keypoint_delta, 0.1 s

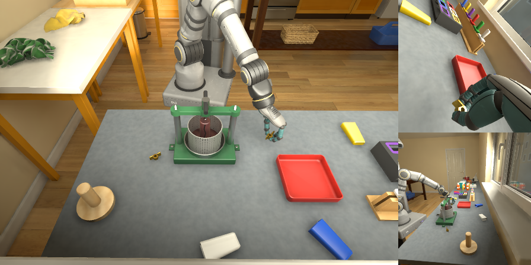R 237 516 455, 0 100 0, 64 0 -76, 9, tips 13 27 104, 18 47 105, 3 50 105. Base. Camera 576, 0 74 67, 100 0 0

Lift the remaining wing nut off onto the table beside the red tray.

R514537502507500492496499505t501511496i499493497m501495498 B500500500
